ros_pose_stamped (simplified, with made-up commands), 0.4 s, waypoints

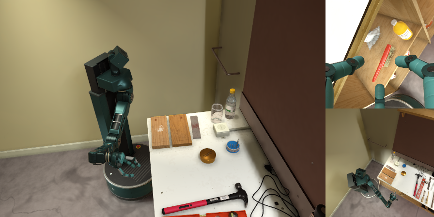R 475 -395 889, 64 37 -67, -54 -41 -74, 60, tips 0 -38 153, 33 19 153, -33 19 153. Camera 1252 -1067 2096, -49 62 -61, 82 57 -7
pose: {position: {x: 0.4748, y: -0.3946, z: 0.8894}, orientation: {x: -0.812, y: 0.420, z: -0.217, w: 0.341}}
gripper: {position: 0.0596}
thumb: {thumb_x: 0.0000, thumb_y: -0.0383, thumb_z: 0.1527}
index: {index_x: 0.0329, index_y: 0.0190, index_z: 0.1529}
middle: {middle_x: -0.0329, middle_y: 0.0190, middle_z: 0.1529}

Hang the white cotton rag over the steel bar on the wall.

pose: {position: {x: 0.4749, y: -0.3938, z: 0.7883}, orientation: {x: -0.813, y: 0.420, z: -0.217, w: 0.341}}
gripper: {position: 0.0600}
thumb: {thumb_x: 0.0000, thumb_y: -0.0379, thumb_z: 0.1527}
index: {index_x: 0.0334, index_y: 0.0189, index_z: 0.1530}
middle: {middle_x: -0.0334, middle_y: 0.0189, middle_z: 0.1530}
